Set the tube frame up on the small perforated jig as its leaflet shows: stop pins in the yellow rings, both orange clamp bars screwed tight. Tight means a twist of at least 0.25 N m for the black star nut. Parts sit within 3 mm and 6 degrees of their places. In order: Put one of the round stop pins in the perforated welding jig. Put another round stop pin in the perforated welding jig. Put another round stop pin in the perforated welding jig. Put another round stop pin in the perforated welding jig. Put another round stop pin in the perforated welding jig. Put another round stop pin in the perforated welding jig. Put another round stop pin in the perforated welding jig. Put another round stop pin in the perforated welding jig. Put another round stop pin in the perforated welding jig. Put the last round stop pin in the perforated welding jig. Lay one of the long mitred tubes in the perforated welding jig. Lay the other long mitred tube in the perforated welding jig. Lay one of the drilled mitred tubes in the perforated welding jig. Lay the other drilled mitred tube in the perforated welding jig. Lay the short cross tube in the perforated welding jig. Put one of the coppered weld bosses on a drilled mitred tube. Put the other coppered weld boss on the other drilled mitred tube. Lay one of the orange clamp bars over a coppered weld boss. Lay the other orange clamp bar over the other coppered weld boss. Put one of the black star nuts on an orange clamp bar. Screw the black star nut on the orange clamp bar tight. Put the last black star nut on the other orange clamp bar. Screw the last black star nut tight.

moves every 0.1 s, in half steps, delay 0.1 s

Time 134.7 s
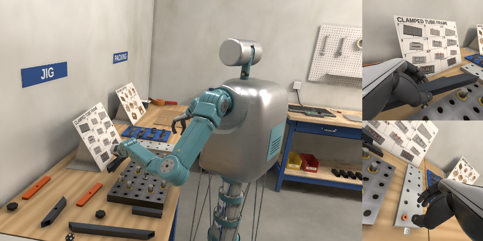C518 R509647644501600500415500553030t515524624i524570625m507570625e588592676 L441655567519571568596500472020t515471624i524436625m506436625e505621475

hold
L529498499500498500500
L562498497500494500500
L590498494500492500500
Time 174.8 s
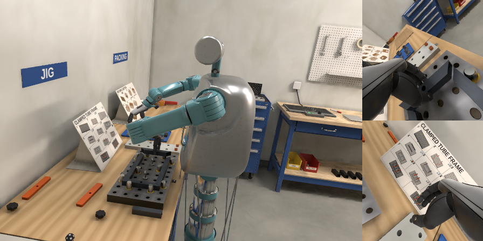C518 R444643647500600500403500476030t515524624i524570625m507570625e526576692 L479663605501600499487499401020t516472624i524437625m506437625e468600512

L498508501499502491500
L496506501500500493500
L493502500
L496502501500500503500
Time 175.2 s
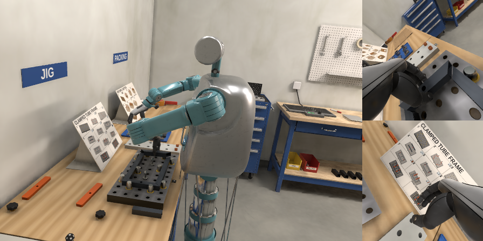C518 R444643647500600500403500476030t515524624i524570625m507570625e526576692 L478665605505600498486499401020t516472624i524437625m506437625e468601513

L500506500500500507500
L503510500501500509500
L504512499
L504510499
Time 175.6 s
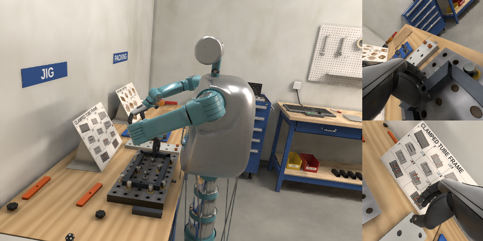C518 R444643647500600500403500476030t515524624i524570625m507570625e526576692 L478666605501600499486499401020t516472624i524437625m506437625e469601513

L502510499
L500510500
L500510500
L500510500
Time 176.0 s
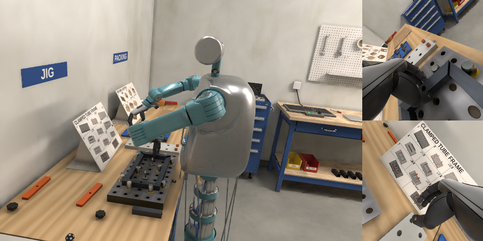C518 R444643647500600500403500476030t515524624i524570625m507570625e526576692 L479669605500600499486499401020t516472624i524437625m506437625e469603513

L500510500e500498503
L500506500
hold
hold
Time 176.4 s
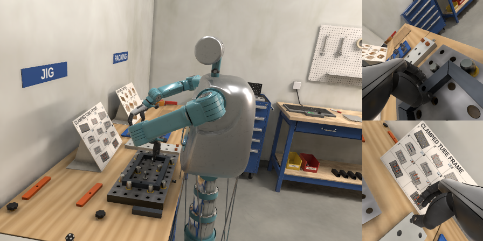C518 R444643647500600500403500476030t515524624i524570625m507570625e526576692 L479671605500600499486499401021t515473624i524436626m506437626e470603513

Lt500491498i499505499m500504499
Lt500501500i500501500m500501500
Li500499500m500499500
Lt500501500i500498500m500498500
Lt500501500i500498500m500498500
Lt500502500i500497500m500497500
Lt500507500i500492500m500492500
Lt500506500
Lt500503500
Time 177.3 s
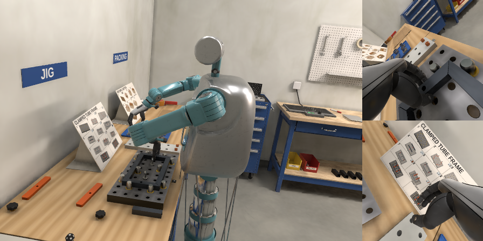C518 R444643647500600500403500476030t515524624i524570625m507570625e526576692 L479671605500600499486499401027t515475624i524433626m506433626e470603513

hold
hold
hold
L500486500
L500458500
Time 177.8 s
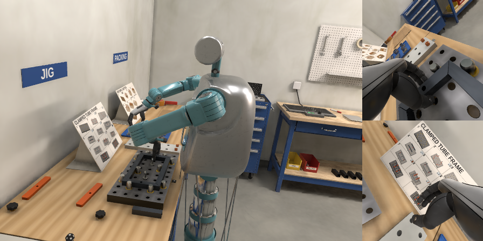C518 R444643647500600500403500476030t515524624i524570625m507570625e526576692 L479671605500600499486499401038t515480624i524427626m506427626e470603513

L500438493
L499430481500500497500
L498444457501500494500
L500470426502500489500
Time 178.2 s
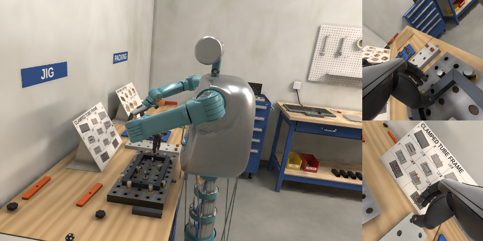C518 R444643647500600500403500476030t515524624i524570625m507570625e526576692 L478658602501600499486500401038t515479624i524427626m506427626e466598510

L502490400502500486500
L502500390503498483500e505490388
L501506388503500483500
L501508388503500483500
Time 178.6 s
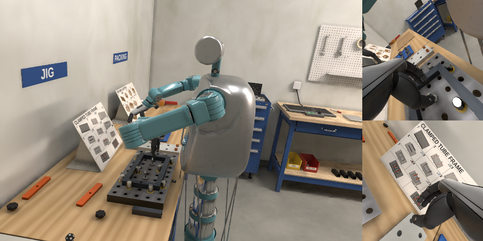C518 R444643647500600500403500476030t515524624i524570625m507570625e526576692 L479655581511599502487503401038t515479624i524427626m506427626e465595490

L502508387503500483500
L501506386503500483500
L499506387503500483500
L501508388503500483500
